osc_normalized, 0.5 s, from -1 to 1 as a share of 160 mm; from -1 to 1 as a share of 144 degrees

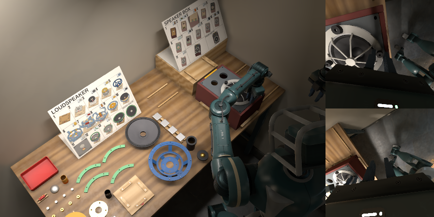R 409 -272 313, -1 -1 -100, -92 -40 1, 26. L 544 -46 165, -2 -1 -100, -98 -19 2, 23. Base. Camera -374 523 1430, 58 -7 -81, -13 -99 0

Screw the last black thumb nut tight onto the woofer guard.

[0.000, 0.000, 0.000, 0.000, 0.000, 0.000, 0.53, 0.000, 0.000, 0.000, 0.000, 0.000, -0.002, 0.79, 0.000, 0.000, 0.000]
